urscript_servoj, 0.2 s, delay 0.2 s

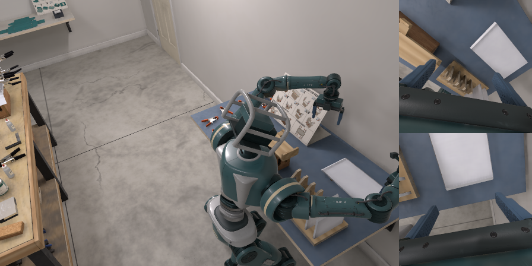R joints 96 41 -95 61 -76 88 -70, 585 -301 966, 0 18 -98, 100 -1 0, 110. L joints 122 13 -111 60 -53 97 -107, 532 83 1127, -5 -3 -100, 49 -87 0, 110. Torso joints 362. Base. Camera -464 -793 2163, 26 71 -65, 89 -44 -12
servoj([1.6799, 0.7231, -1.6601, 1.0626, -1.3207, 1.5321, -1.2232]) # right
rq_move(0) # right
servoj([2.1371, 0.2214, -1.9399, 1.0433, -0.9294, 1.6848, -1.8730]) # left
rq_move(0) # left
set_torso([0.362])
set_base([0.000, 0.000, 0.0000])

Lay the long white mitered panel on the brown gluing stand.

servoj([1.5098, 0.6228, -1.6676, 0.8775, -1.3514, 1.3854, -1.3328]) # right
servoj([1.9503, 0.2285, -2.0197, 1.0407, -0.9787, 1.4604, -1.5230]) # left
